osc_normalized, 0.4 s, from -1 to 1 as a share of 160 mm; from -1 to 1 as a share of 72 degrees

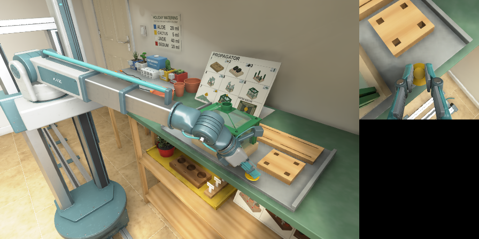R 836 366 876, 38 52 -76, 81 -59 0, 20. Base. Camera 1058 -111 1343, -67 56 -49, 66 75 -4

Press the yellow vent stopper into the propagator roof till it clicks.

[-0.068, 0.034, 0.548, 0.000, 0.000, 0.000, 0.98, 0.000, 0.000, 0.000]
